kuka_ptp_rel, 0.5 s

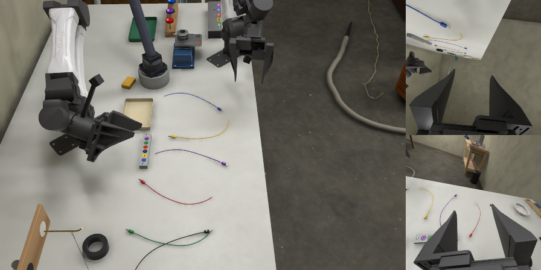R joints -38 -47 166 14 24 110, 290 -259 960, 79 54 -27, 60 -63 49, 75. L joints 21 -42 158 1 64 -14, 294 138 905, 58 -70 -41, 77 63 2, 75. Camera 974 -610 1701, -54 45 -72, 66 76 -2

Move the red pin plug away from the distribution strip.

R: PTP_REL {A1 5.09, A2 9.46, A3 -17.13, A4 25.79, A5 16.48, A6 -18.83}
